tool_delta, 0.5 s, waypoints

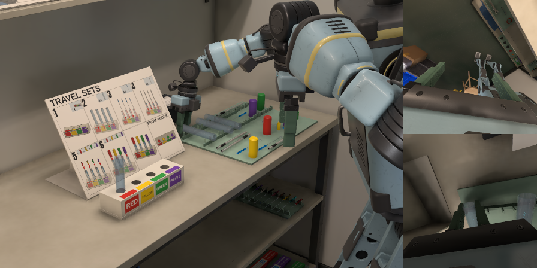R -59 771 1819, -12 98 -15, 59 19 78, 24. L 168 426 1016, 0 100 0, 6 0 100, 110. Base. Camera 807, 0 40 92, 100 -1 0

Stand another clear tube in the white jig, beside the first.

R438464461505509492496 L500500500 B500500500
